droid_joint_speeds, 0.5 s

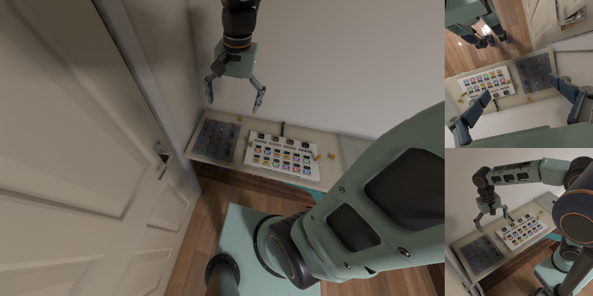R joints -37 5 -2 103 0 73 35, 365 232 359, 0 0 -100, 0 100 0, 138. Torso joints 439. Base. Camera -13 155 702, 52 15 -84, 28 -96 0

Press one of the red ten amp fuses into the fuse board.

[0.00, 0.17, 0.01, -0.20, 0.00, 0.03, -0.01, 0.31, 0.000, 0.000, 0.000, 0.000]
